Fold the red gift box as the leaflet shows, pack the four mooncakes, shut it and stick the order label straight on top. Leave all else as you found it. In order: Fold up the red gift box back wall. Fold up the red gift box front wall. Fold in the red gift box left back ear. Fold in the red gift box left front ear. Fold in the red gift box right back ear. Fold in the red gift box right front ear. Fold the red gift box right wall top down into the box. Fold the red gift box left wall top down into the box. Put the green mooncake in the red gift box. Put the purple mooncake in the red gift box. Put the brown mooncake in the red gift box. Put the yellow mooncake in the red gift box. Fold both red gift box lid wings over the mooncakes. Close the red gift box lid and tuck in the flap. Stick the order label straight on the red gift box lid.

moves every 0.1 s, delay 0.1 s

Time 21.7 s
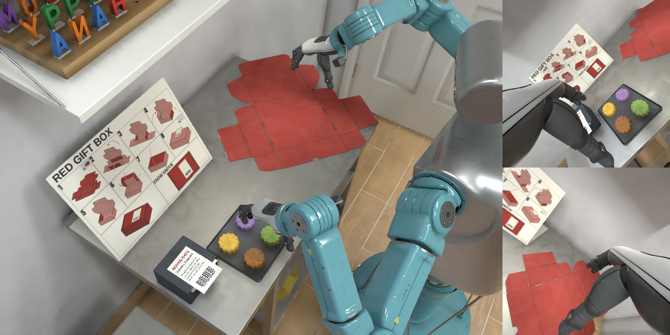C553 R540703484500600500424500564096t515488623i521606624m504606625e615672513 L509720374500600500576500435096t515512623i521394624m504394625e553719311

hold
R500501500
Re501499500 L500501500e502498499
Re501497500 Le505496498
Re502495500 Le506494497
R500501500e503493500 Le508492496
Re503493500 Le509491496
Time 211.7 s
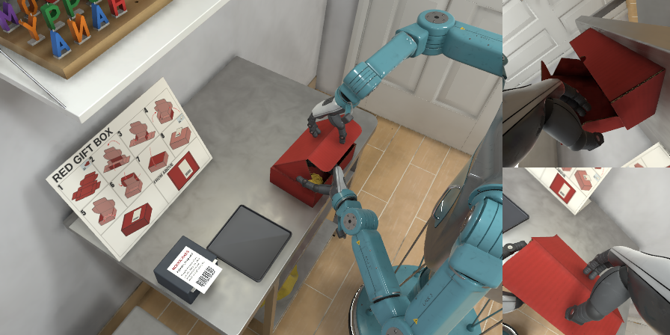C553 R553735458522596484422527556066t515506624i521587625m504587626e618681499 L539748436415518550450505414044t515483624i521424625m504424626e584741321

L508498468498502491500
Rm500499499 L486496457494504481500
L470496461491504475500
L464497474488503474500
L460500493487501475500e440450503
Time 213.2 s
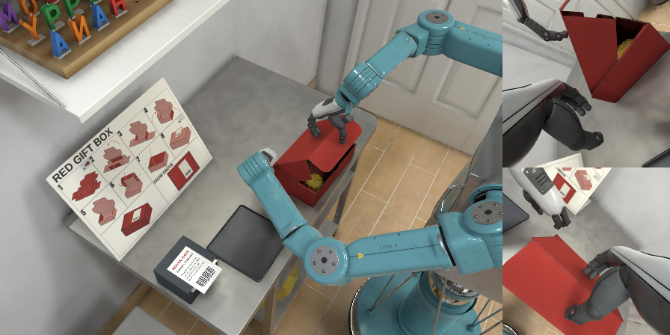C553 R553736458522596484422527556067t515506624i521587625m504588626e618681499 L503757444473594520450504414044t515483624i521424625m504423626e540710355

Rt500501500m500499500 L524511539499499500500
L529510533
L526508517
L520506502
L510503496
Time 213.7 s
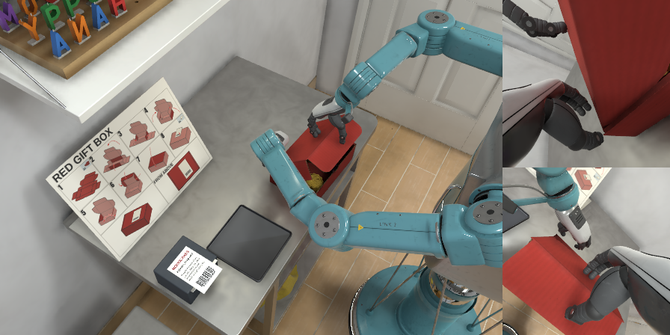C553 R553736458522596484422527556066t515506624i521587625m504588626e618681499 L515763461475595518450503414044t515483624i521424625m504423626e544711370

hold
hold
hold
Rt499501500
Ri500498501
R502504499504500505500i500492501m500494500
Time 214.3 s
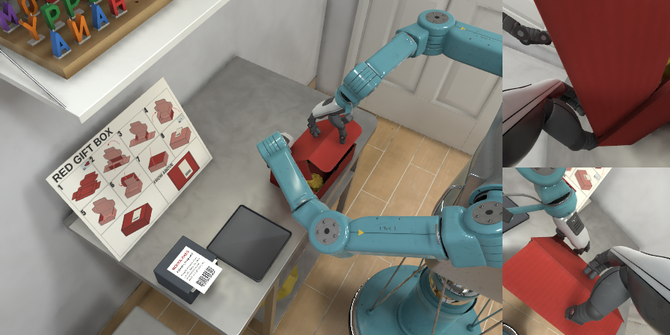C553 R553735458522596484422527556066t515506624i521587625m504587626e618681499 L517763460475595518450503414044t514482624i521424625m504423626e544713368

R505510497511500514500i500488500m500488500e503501503 Lt501501501
R506511496513500518500t501508500i500497500m500499499e503502503 L501500500
R504509497511500516500i500502500
R503508498509500513500t501512500i500500499m500501500 Lt502499500
R502508498509500512500t500507500i500496500m500497500
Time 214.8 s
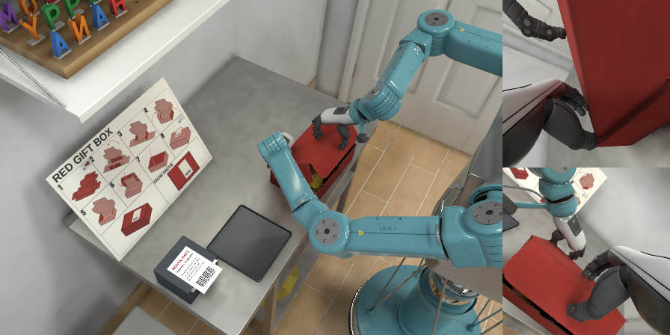C553 R554740457498600502419497559056t515512624i521582626m504584625e619682500 L517763460475595518450503414045t514484625i521424625m504423626e544713368

R502508498509500512500t500506500m500496500
R501508499509500512500t500505500i500495500m500496500
R500508500509500513500t501505500m500496500
R500508500509500513500t501505499i500496499e495508492
R500506500507500509500t500505499i500496499m500497499 Lt503499499
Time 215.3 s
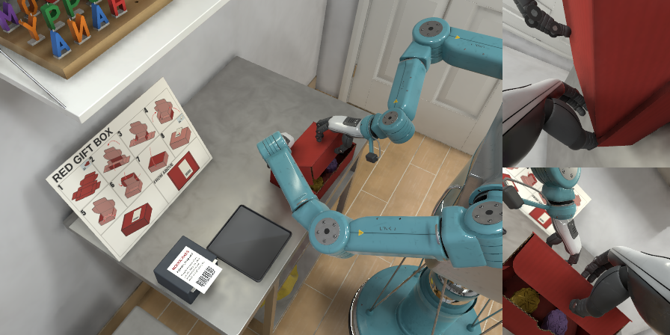C553 R554743457475595518423469556043t515518624i521575625m504578625e618687498 L517763460475595518450503414044t514483625i521424625m504423626e544713368

R499503500504500504500t500505500m500497500
Rt500504500i500497500
Ri500497500m500498500 L500500500
Rt501504499i500496500m500498500
Rm500498500 Lt502500501
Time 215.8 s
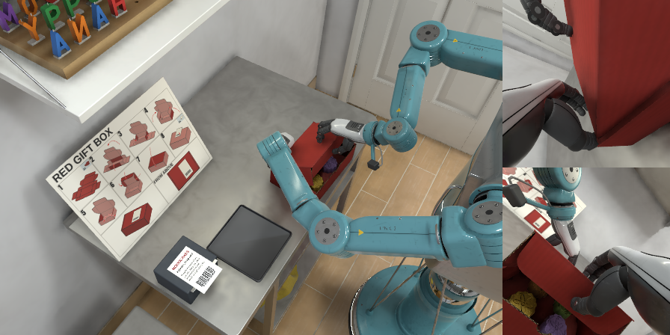C553 R554744457470593522425462554037t515522624i521573625m504574625e617688497 L517763460475595518450503414043t515482624i521424625m504423626e544713368

R502506499502500503500t500502500i500499500m500499500
R506514496505500508500t500499500i500501500m500501500
R509520494508500511500t500498500i500502500m500503500
R509522494508500511500t500498500i500503500m500503500
R506518495501500501500t500498500m500503500e504521495
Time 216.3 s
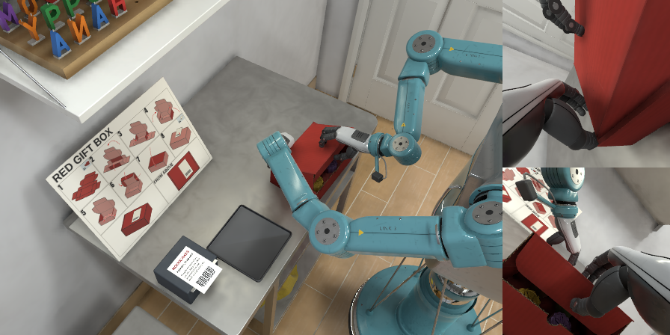C553 R556749455459586530430449550040t515519624i521574625m504575625e616693494 L517763460475595518450503414044t515483625i521424625m504423626e544713368

R503512496490501485500
R501510498482501474500t500501500m500501500
R500512499479500471500
R500512499484499479500e506495509
R501510499492499490500i500499500
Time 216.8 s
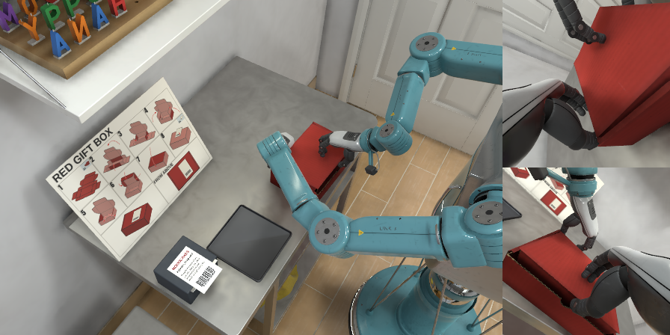C553 R558756453489599509420486559044t515519624i521577625m504579625e619697496 L517763460475595518450503414044t515483625i521424625m504423626e544713368

R502509498
R502507499t501496501m500498500
Rt501494501
Rt501492501
Rt501493502i500500501 Lt501499500m500501500
R502499501500499500500t501499501i500496500m500495500 L495498501t500494500i500504501m500506500
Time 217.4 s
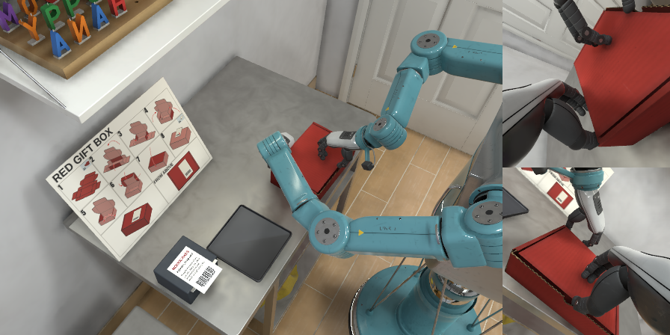C553 R558757453494600504419492558038t514524623i521576625m504577625e620696497 L517763460475595518450503414044t516483625i521424625m504423626e544713368

R502488502500497499500t501500501 L487494501501499500500
R501483511500487499500t500502500i500495500m500496500 L480488490503495501500t499495500i500505500m500506500
R502486523500473498500i500496500m500496500e528475533 L476482473506490502500t499495500i500506500m500505500e490498463
R503491530500463497500t500499500i500501500m500501500e539471538 L475480461508486502500t500496499i500505499m500502499
R503492532499460496500t501512497i500493498m500496499e540471533 L475480458508485501500t501489497i500509498m500504498
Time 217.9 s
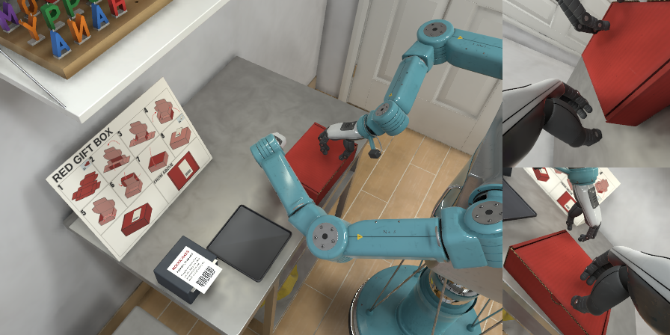C553 R559752458496600503409495541032t515524624i521570625m504572625e626690505 L510758455472594520456506410031t515476625i521430626m504431626e542712362

R502493530499463497500t500501500i500498500m500498500e534475524 L477482457509485501500t500498499i500503499m500502499
R500494526499468498500t500505499i500496500e522476514 L480485456511485501500t500502501i500499501m500500501
R498496519499476499500t501512497i500491498m500495499e511480507 L485491452514485500500
R495498513499483500500t500500501i500499500m500499500 L489496448516485500500
R494500510500487500500t499493502i500504501m500500501 L492498447517484500500i500499500
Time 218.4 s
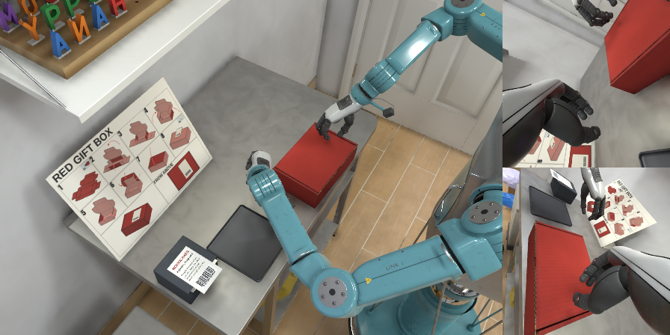C553 R560749471500600500402500480019t516532622i521564624m504568625e640677516 L498749432464588529483524405025t515473624i521433626m504433625e543713332

R494500509500488500500m500502501 L494498447518484500500
R495501509500488500500 L495499447518484501500
R495501509501488500500 L494499447518484501500
R495501509501488500500 L494499447518484500500e516471461
R494501509500487500500 L493499447518484500500e511467468
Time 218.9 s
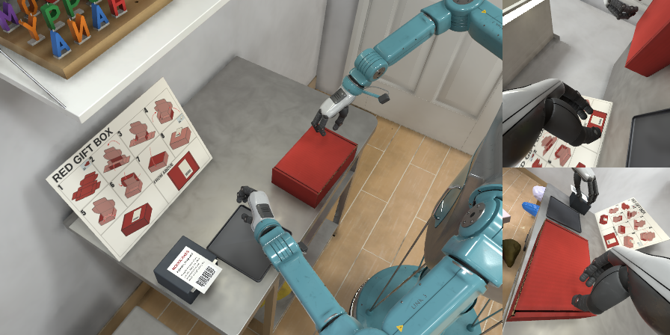C553 R557749477499600500409500458027t515526624i521568625m504568625e639674516 L495747404452576544509554417027t515474625i521433626m504433626e556709303

R494500509500487500500 L493500447518484501500e510473476
R495501509500488499500 L493501447518484501500
R494500509500488500500 L493500447518483500500
R494501508500488500500 L493500447518483500500
R495501508500488500500 L493500447517483500500
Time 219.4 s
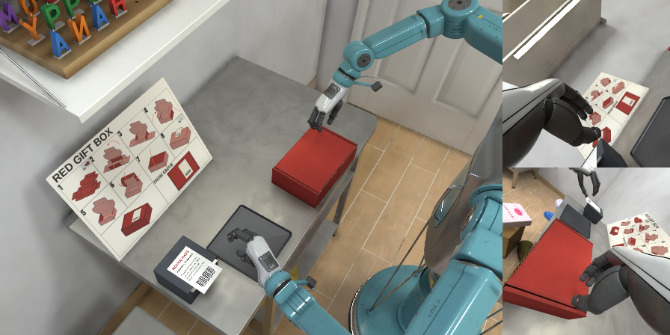C553 R554749481500600500421500438028t515526624i521568625m504568625e638680515 L491746376438560551530578445027t515474625i521432626m504433626e561695290

R495501509501487500500 L493501447517483500500
R496500507501490500500 L494501460513487501500
R498500503500496500500 L497502481
hold
L499501499500499500500
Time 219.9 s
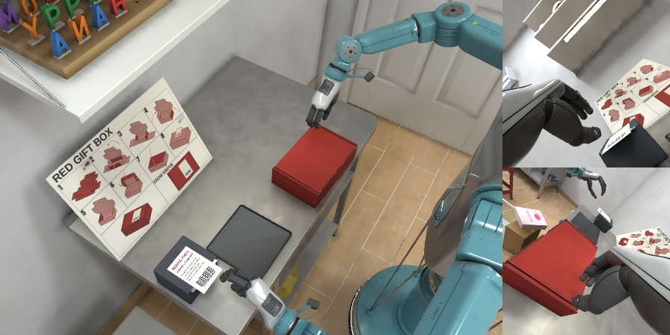C553 R552749485500600500433500425028t515526624i521568625m504568625e634684512 L488745355426547549539588474027t515474625i521432626m504433626e564692288

hold
L498508501
L495520503
L493527504500499499500
L492528505
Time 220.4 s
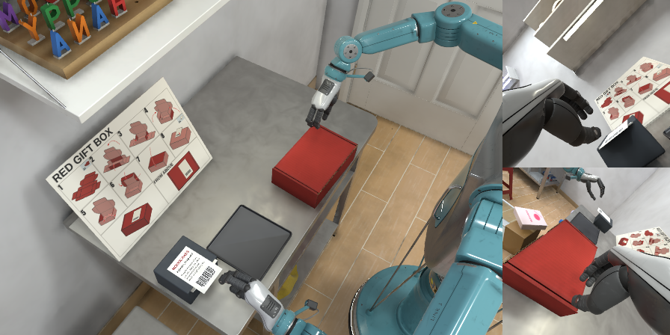C553 R552749485500600500433500426028t515526624i521568625m504568625e634684512 L487749355426547548539588474027t515474625i521432626m504433626e565698289

L490523507
L486515510
L488507508
L495503504
hold
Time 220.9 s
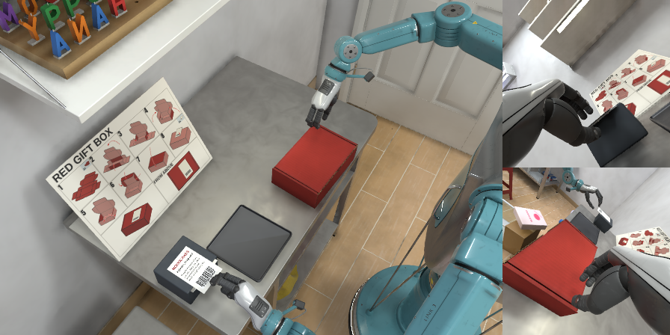C553 R552749485500600500433500426028t515526624i521568625m504568625e634684512 L481759359426547548540588474027t515474625i521432626m504433626e566711295

hold
L499500500t500499500i500502500m500501500
L494500503t500494500i500506500m500506500
L489500507i500506500
L487500508t500495500i500506500m500506500
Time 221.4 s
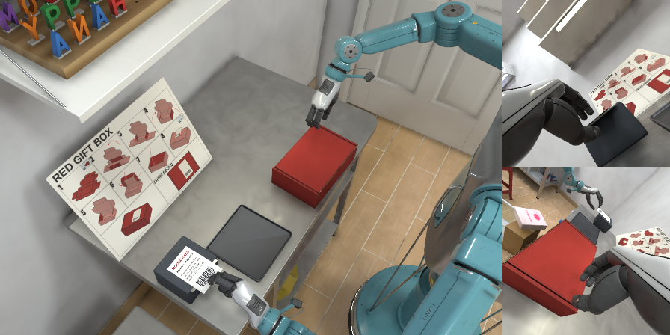C553 R552749485500600500433500426028t515526624i521568625m504568625e634684512 L478759361426547548540588474018t515470625i521437626m504437626e565712297

L487500508t500495500i500506500m500506500
L492499505t500495500i500506500m500506500
Lt500495500i500507500m500506500
L500500500t499495500i500507500m500506500
Lt499495499m500506499
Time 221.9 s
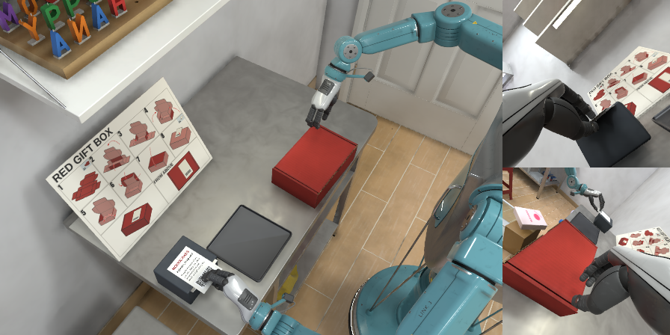C553 R552749485500600500433500426028t515526624i521568625m504568625e634684512 L475759363426547548540588474003t516463625i521445627m504445626e563714299

Lt500494500i500502499m500501499
Lt500496498i500506498m500502498
Lt501492497i499508497m500504498
Lt501490496i499511496m500506498
hold
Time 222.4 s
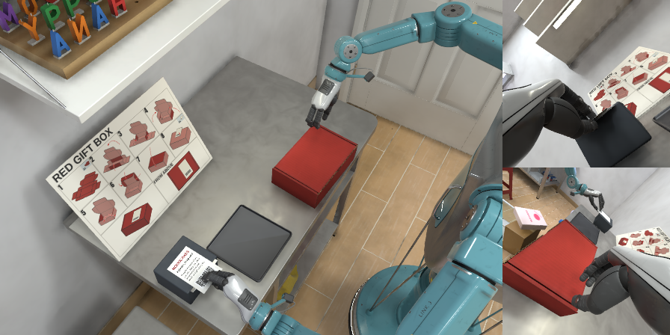C553 R552749485500600500433500426028t515526624i521568625m504568625e634684512 L475758363426547548539588475000t515461624i521447626m504446626e563714299

hold
hold
L501499499
L502496499
L503495498
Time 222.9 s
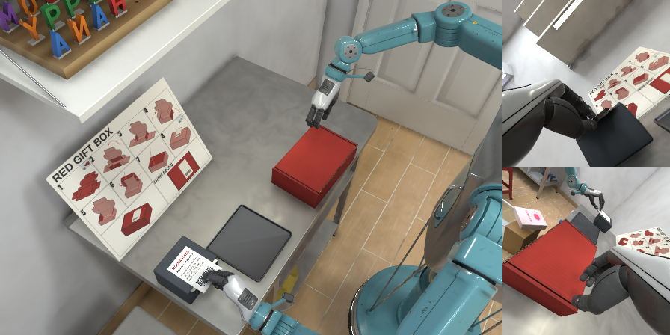C553 R552749485500600500433500426028t515526624i521568625m504568625e634684512 L475758363426547548539588475000t515460624i522448626m504447626e563713299

L504492497
L506485495
L507478495e498477486
L508472495
L508468495
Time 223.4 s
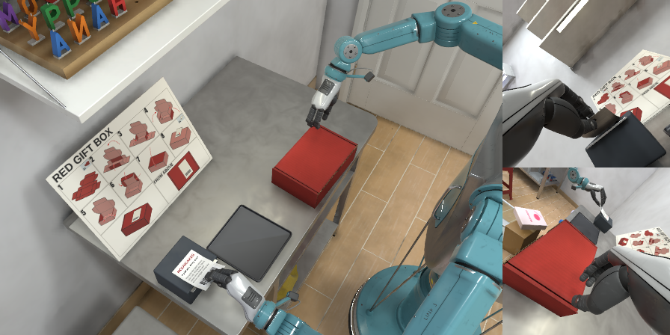C553 R552749485500600500433500426028t515526624i521568625m504568625e634684512 L478750361426547548540588474000t515460624i522450625m504448626e564707294

L508464495
L508465495
L505478498
hold
L500499500
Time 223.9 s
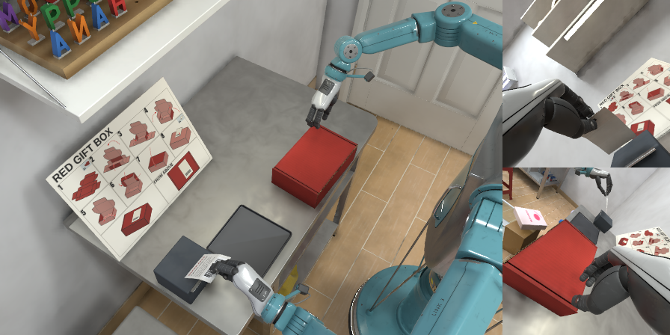C553 R552749485500600500433500426028t515526624i521568625m504568625e634684512 L481735359426548548540588474000t515460624i522450625m504448626e562689288

hold
L502500503
L512500519500501500500
L524499537500502500500
L529498546500502500500
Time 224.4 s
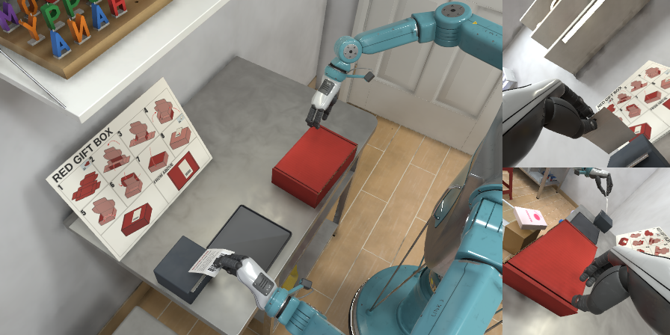C553 R552749485500600500433500426028t515526624i521568625m504568625e634684512 L485735364426547548540588474000t515460624i522450625m504448626e562690288

L530498547500502500500
L530498547500502500500
L530498547501503500500t502491497i499507498m500503498
L530498547
L530498546500502500500e503534522
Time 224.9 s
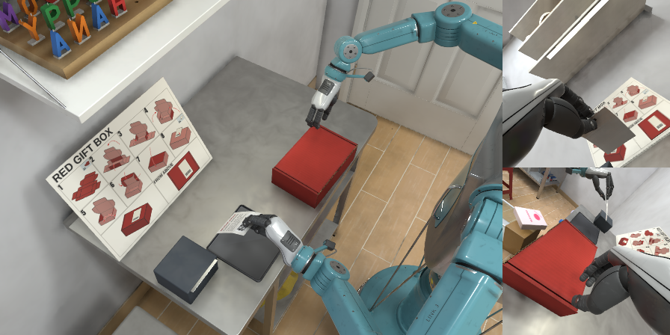C553 R552749485500600500433500426028t515526624i521568625m504568625e634684512 L501734390428547551539588473000t515460624i522449626m504448625e564706293

L530499545e502533525
L531499544500502500500
L532500542
L532501540
L532502539
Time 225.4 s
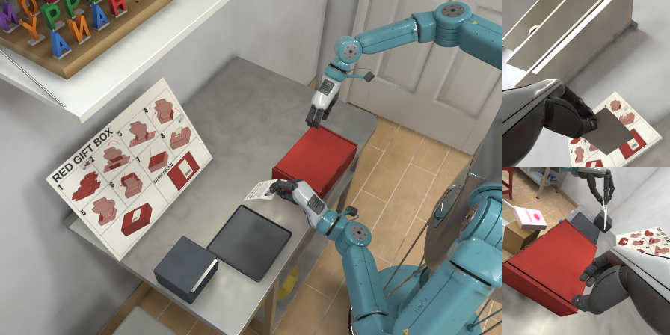C553 R552749485500600500433500426028t515526624i521568625m504568625e634684512 L518734414429547553538588473000t515460624i522450626m504448625e567724307

L531501539
L531501540
L532501540
L532502540
L532501540
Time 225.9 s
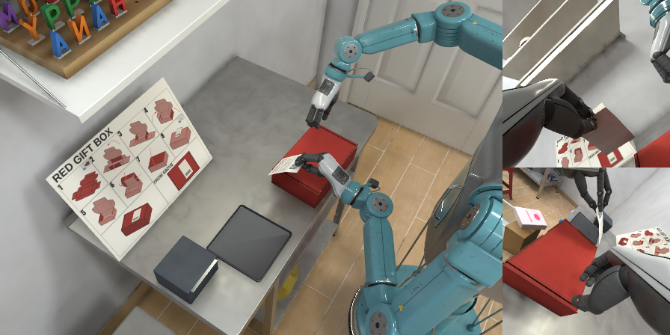C553 R552749485500600500433500426028t515526624i521568625m504568625e634684512 L536734438429547553538588473000t515460624i522450626m504448625e576742332

L531502539
L530503537
L524505530
L517507522
L510506512
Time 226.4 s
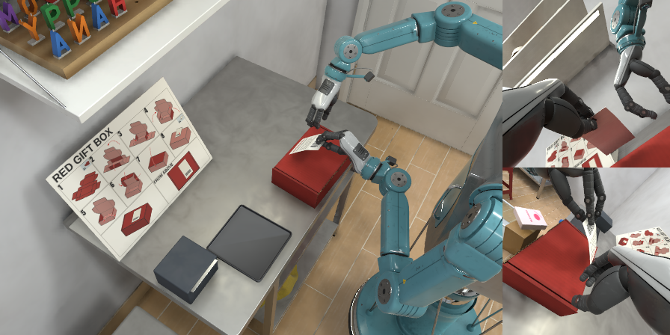C553 R552749485500600500433500426028t515526624i521568625m504568625e634684512 L550736455429547553538588473000t515460624i522450626m504448625e585746350

hold
hold
hold
hold
R504500499500501500500 L499502500501502499500
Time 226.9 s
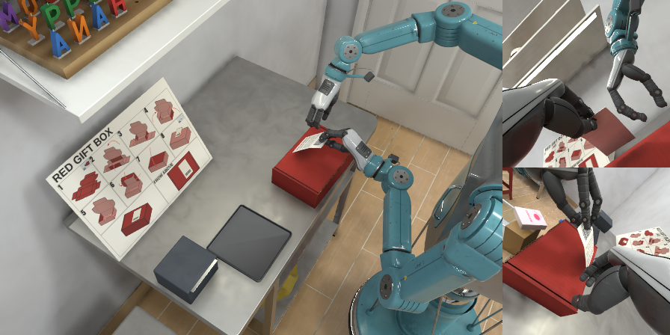C553 R552749485500600500433500426028t515526624i521568625m504568625e634684512 L551737456429547553538588472000t515460624i522450626m504448625e586747351

R507500497500502500500 L498504500502504499500
R506500498 L498506500502503499500e492498495
L499507500
R501500500 L500507500500501500500
R500500499 L500507500
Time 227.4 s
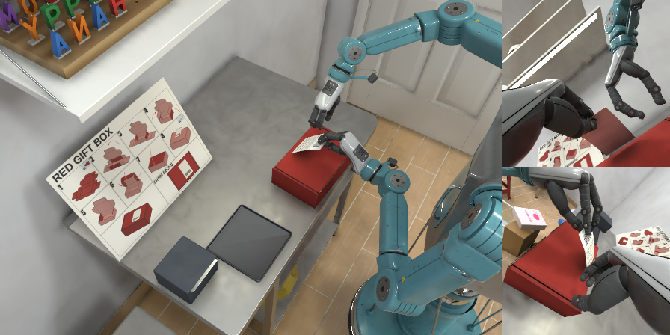C553 R554749484500600500432500427028t515526624i521568625m504568625e637683514 L551740456432547557538588473000t515460624i522450626m504448625e583746349

R497501495 L502509499499500499500
R494501491 L503510497498500498500
R493502490e491497495 L504510497498500497500
R493502490 L504510497498500497500
R493501489 L505510497498500497500
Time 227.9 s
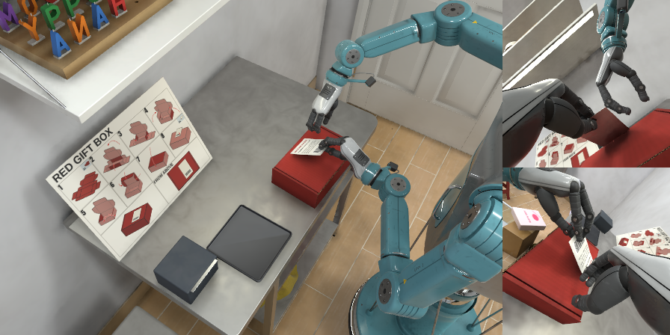C553 R552750481500600500432500427028t515526624i521568625m504568625e634683512 L552745455434550556541586471000t515460624i522450626m504448625e584746348

R493502489 L504510497498500498500
R490504487 L503509497
R488506484 L502509498
R487506482 L502508498
R487506483 L502508499
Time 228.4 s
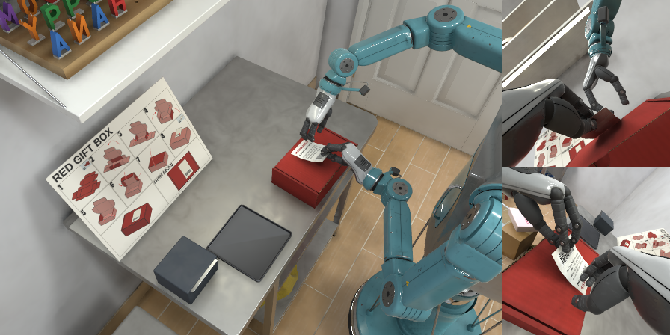C553 R546752473500600500432500427028t515526624i521568625m504568625e628684508 L554750454435553555543585469000t515460624i522450626m504448625e586747347

R487506483 L502508499
R488506484 L502507499
R492507489
R496508494 L500502500
R497509497 L499501501
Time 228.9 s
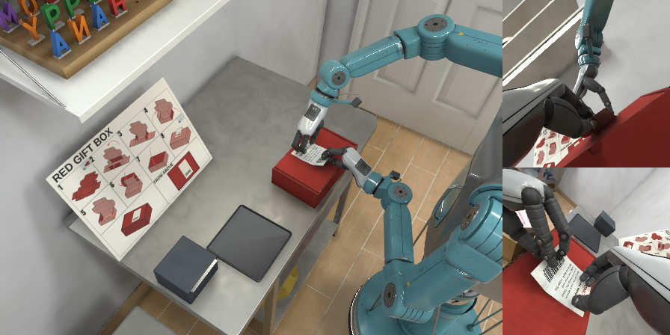C553 R541755466500600500432500427028t515526624i521568625m504568625e622687502 L555753453435553555543585469000t515460624i522450626m504448625e587747346

R498509497 L499500501
R499508499
R500507500e498499499 L499500501
R502501500e500496502
R504495498t501503500i501501501m500501501
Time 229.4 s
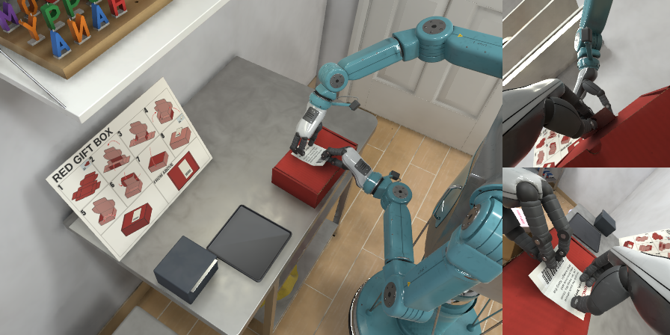C553 R540756465500600501432500427029t515523625i521568625m504568625e620687500 L555753453435553555543585469000t515460624i522450626m504448625e587747346

R510494492
R516497488t500501500
R513504491
R506508497t500499500
R502511498i499500500
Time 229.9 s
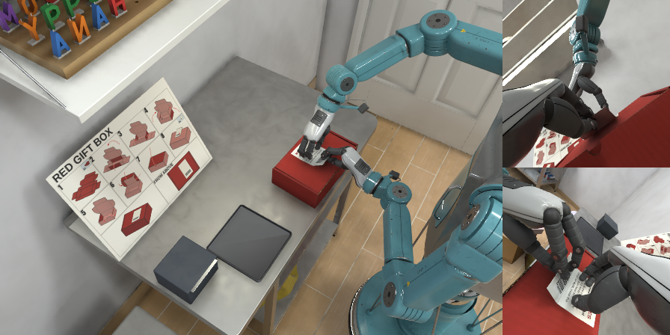C553 R545756461499600500432500427028t515526625i522568626m504569626e623685504 L554753454435553555543585469000t515460624i522450626m504448625e587747346

R503513499i499500500 Lt502490496i499507497m500502499
R503512500i499501500
R503512500i500501499
hold
hold
